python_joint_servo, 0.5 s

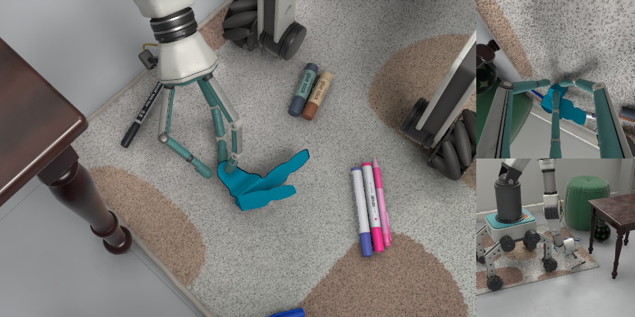R joints 24 21 -53 47 -18 21 -74, 429 -79 36, 38 61 -69, -88 48 -6, 21, tips 0 -20 197, 14 8 197, -13 7 196. Torso joints 32. Base. Camera 662 149 916, -27 -23 -93, -60 80 -2
arm.servo_j([0.419, 0.373, -0.925, 0.825, -0.321, 0.367, -1.295])
arm.gripper.move(0.021)
arm.move_thumb(0.000, -0.020, 0.197)
arm.move_index(0.014, 0.008, 0.197)
arm.move_middle(-0.013, 0.007, 0.196)
torso.move(0.032)
base.move(0.000, 0.000, 0.000)

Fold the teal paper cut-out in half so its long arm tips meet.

arm.servo_j([0.425, 0.370, -0.932, 0.805, -0.320, 0.382, -1.298])
arm.gripper.move(0.041)
arm.move_thumb(0.000, -0.026, 0.199)
arm.move_index(0.023, 0.013, 0.199)
arm.move_middle(-0.023, 0.013, 0.199)
